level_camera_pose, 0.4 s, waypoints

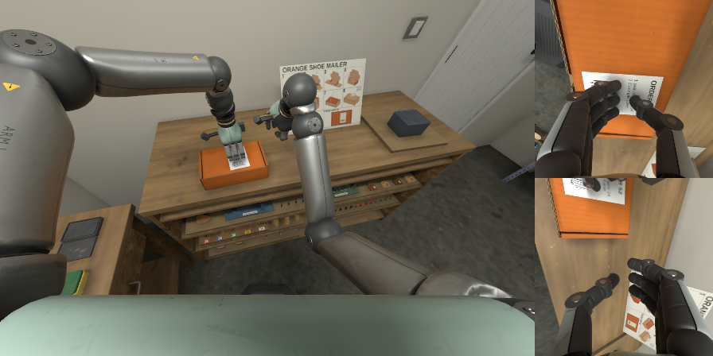R 32 402 524, -18 84 52, -35 -55 76, 12, tips 0 -16 145, 23 14 146, 0 14 146, -23 14 147. L -122 501 499, 6 100 2, -27 -1 96, 13, tips 0 17 146, 23 -13 147, 0 -13 146, -23 -13 146. Base. Head 0 53. Camera 594, 0 80 60, 100 0 0
R508600381482584552465445576012t500500500i500500500m500500500r500500500 L469625375506600502473499596013t500500500i500500500m500500500r500500500 B500500500 E500500

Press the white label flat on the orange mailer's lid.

R508601381482584552465445576013m500501500r500499499 L469625374506600501474500597009t500496499i500501499m500501500
